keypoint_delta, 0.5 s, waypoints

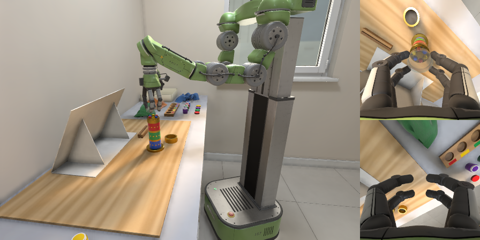R -174 260 1265, 0 100 0, 75 0 66, 22, tips 18 -19 130, 18 19 130, -18 19 130, -18 -19 131. L -129 243 841, 0 100 0, 46 0 -89, 41, tips 19 28 146, 18 -28 146, -18 -28 146, -18 28 146. Base. Camera 1260, -1 34 94, 100 2 0

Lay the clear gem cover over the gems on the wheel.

R500500500499500499500500499t500500500i500500500m500500500r500500500 L499525501493501512506501487t499489497i500516496m500515496r500484496 B500500500
